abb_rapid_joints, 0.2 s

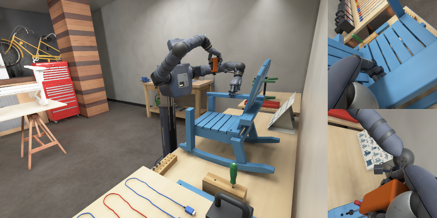R joints 123 8 -72 103 101 -77 46, 333 134 586, 2 -2 -100, 54 84 -1, 37, tips 18 20 124, 20 71 126, 4 73 126, -13 64 122, -28 67 109. L joints 98 58 -94 108 114 -59 -33, 481 162 363, 0 0 -100, -21 98 0, 52, tips 15 -13 125, 24 -81 126, 7 -81 126, -10 -42 58, -22 -41 52. Torso joints 721. Base. Camera 1070 -1007 664, -74 60 -30, 65 76 -7
T_ROB_R: MoveAbsJ [123.5,8.2,-72.3,102.6,100.8,-77.2,46.4], vmax, fine, tool0;
T_ROB_R: g_MoveTo 37.1;
T_ROB_R: Set_thumb [18.4,19.9,124.4];
T_ROB_R: Set_index [20.4,71.1,125.6];
T_ROB_R: Set_middle [4.4,73.0,126.0];
T_ROB_R: Set_ring [-12.8,64.3,121.7];
T_ROB_R: Set_little [-27.5,66.9,109.2];
T_ROB_L: MoveAbsJ [98.2,57.8,-93.8,108.4,113.9,-59.2,-32.6], vmax, fine, tool0;
T_ROB_L: g_MoveTo 52.5;
T_ROB_L: Set_thumb [15.0,-13.5,124.7];
T_ROB_L: Set_index [23.9,-81.0,125.6];
T_ROB_L: Set_middle [6.5,-80.9,125.6];
T_ROB_L: Set_ring [-9.8,-42.5,57.5];
T_ROB_L: Set_little [-21.8,-41.2,51.9];
Set_torso [721.0];
Set_base [0.0,0.0,0.0];

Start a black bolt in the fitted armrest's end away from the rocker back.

T_ROB_R: MoveAbsJ [123.6,8.1,-72.3,102.4,100.9,-77.3,46.3], vmax, fine, tool0;
T_ROB_R: g_MoveTo 22.0;
T_ROB_R: Set_thumb [18.2,47.9,116.4];
T_ROB_R: Set_index [20.1,55.2,121.6];
T_ROB_R: Set_middle [4.6,61.1,122.1];
T_ROB_R: Set_ring [-12.4,62.6,120.9];
T_ROB_R: Set_little [-27.4,66.8,109.2];
T_ROB_L: MoveAbsJ [98.1,57.8,-93.8,108.4,113.9,-59.1,-32.7], vmax, fine, tool0;
T_ROB_L: g_MoveTo 49.4;
T_ROB_L: Set_thumb [15.0,-14.4,124.7];
T_ROB_L: Set_index [23.9,-80.0,125.6];
T_ROB_L: Set_middle [6.5,-80.1,125.7];
T_ROB_L: Set_ring [-9.8,-41.9,57.6];
T_ROB_L: Set_little [-21.8,-41.2,52.9];
